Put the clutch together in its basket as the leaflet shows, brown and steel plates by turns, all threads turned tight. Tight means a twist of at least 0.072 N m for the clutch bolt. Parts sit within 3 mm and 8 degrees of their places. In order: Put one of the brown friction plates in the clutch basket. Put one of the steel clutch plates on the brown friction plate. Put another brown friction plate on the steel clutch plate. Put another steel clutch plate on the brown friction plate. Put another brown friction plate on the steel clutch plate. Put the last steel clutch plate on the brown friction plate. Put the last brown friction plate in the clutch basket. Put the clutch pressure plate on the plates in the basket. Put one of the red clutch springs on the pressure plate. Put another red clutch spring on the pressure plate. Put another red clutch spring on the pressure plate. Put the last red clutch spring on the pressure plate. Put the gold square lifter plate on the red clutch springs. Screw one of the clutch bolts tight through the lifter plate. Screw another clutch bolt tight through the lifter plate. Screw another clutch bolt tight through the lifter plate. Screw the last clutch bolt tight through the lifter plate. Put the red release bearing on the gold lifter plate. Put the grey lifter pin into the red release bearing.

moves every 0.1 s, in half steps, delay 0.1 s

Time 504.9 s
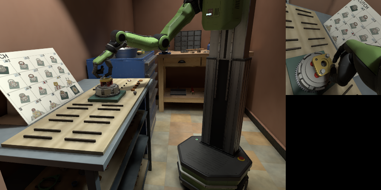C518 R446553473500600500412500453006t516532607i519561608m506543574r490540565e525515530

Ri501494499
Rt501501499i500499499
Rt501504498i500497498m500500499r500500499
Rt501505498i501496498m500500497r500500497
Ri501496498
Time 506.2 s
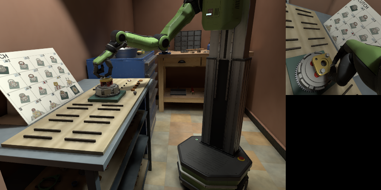C518 R446554473500600500412500453000t517534606i519555608m506543565r490541558e525515530

Rt501506496m500501498r500501499
hold
hold
Rm500501500r500501499
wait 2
Rt501507497i501494497m500500501r500500501
Rt500501499i500502499m500499502r500499502
Rt500498500i501505500m500499503r500499503
Rt498498500i503504500
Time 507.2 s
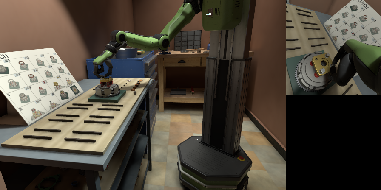C518 R446554473500600500412500453001t517534606i519556608m506545564r490543557e525515530

Rt494499500i506501501m500500502r500500502
Rt492501500i508497500m500500502
Rt492502500r500500502
Rt497504499i501495499
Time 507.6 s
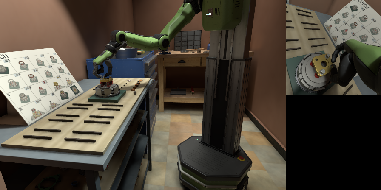C518 R446554473500600500412500453004t511532607i525558608m506544567r490542559e525515530

Rt503507498i497493498m500500501
Rt507510497i494490496
Rt508507498m500500501
Rr500499501
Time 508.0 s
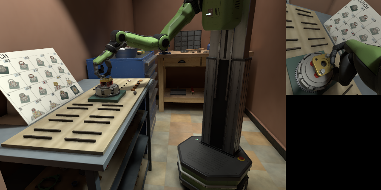C518 R446554473500600500412500453000t509537606i525552607m506544568r490542561e524515530

hold
Rt507506497m500500501
Rt508507496
Ri496494495
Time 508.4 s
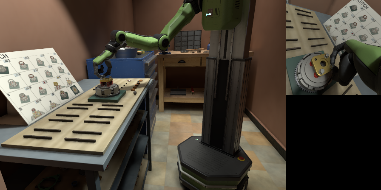C518 R446553473500600500411500453000t511537607i524552608m506544569r490541562e524515530

Rt509507495
hold
Ri500494496
Rt504499500i499502501
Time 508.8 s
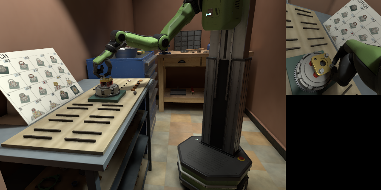C518 R446553473500600500411500454000t514535607i519553608m506544570r490541562e524515530

Rt504499499i499504500
Rt504497499i499506500
Rt501498499i501504500
Rt496499499i504502500
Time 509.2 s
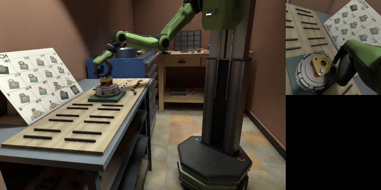C518 R446554473500600500412500453003t517533606i518558608m506544570r490541562e525515530

Rt492501500i508498500
Rt491503500i508497500
Rt494503500i504496500
Rt500506499i499494498
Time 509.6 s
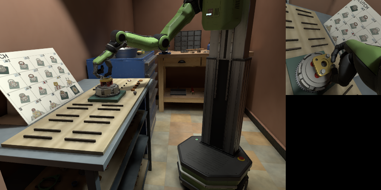C518 R446554473500600500412500453003t510533606i526558608m506544570r490541562e525515530

Rt505509498i495491497
Rt507510497i494490496
Rt507507498i496494497
Rt507506497
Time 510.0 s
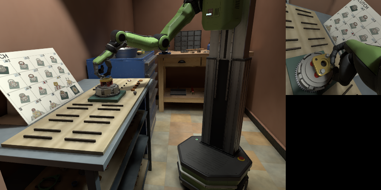C518 R446553473500600500412500453000t510536607i523553608m506544570r490541562e524515530

Rt507507496
Rt507507496
Rt507508495
Rt507508495i497493495
